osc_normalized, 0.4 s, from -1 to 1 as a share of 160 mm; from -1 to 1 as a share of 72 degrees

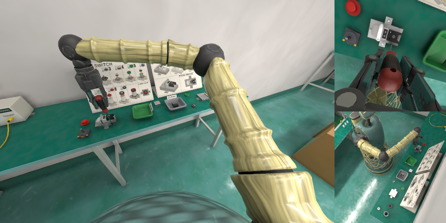R 604 266 172, -2 -1 -100, 29 -96 1, 31. Head -6 41. Camera 134 -9 496, 75 -8 -66, -10 -99 0

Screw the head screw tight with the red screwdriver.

[0.020, 0.011, 0.285, 0.001, -0.011, 0.233, 1.00, 0.000, 0.000]
